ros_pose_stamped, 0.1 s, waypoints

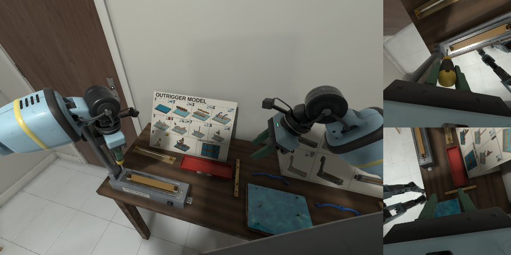R 390 -275 270, 22 41 -89, 89 -46 0, 50. L 495 176 227, 7 14 -99, -88 -46 -13, 33. Base. Head -10 41. Camera 108 -15 641, 74 -14 -66, -18 -98 0
right_pose: {position: {x: 0.3904, y: -0.2755, z: 0.2704}, orientation: {x: -0.831, y: -0.503, z: -0.206, w: 0.122}}
right_gripper: {position: 0.0505}
left_pose: {position: {x: 0.4946, y: 0.1757, z: 0.2269}, orientation: {x: -0.853, y: 0.516, z: 0.005, w: 0.077}}
left_gripper: {position: 0.0327}
base: {forward: 0.0000, left: 0.0000, turn_left: 0.000}
head: {pan: -0.182, tilt: 0.715}

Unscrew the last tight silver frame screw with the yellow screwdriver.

right_pose: {position: {x: 0.3907, y: -0.2753, z: 0.2705}, orientation: {x: -0.828, y: -0.505, z: -0.209, w: 0.124}}
left_pose: {position: {x: 0.4928, y: 0.1745, z: 0.2248}, orientation: {x: -0.993, y: 0.093, z: -0.028, w: 0.073}}
left_gripper: {position: 0.0000}
base: {forward: -0.0001, left: 0.0001, turn_left: 0.000}
head: {pan: -0.194, tilt: 0.701}
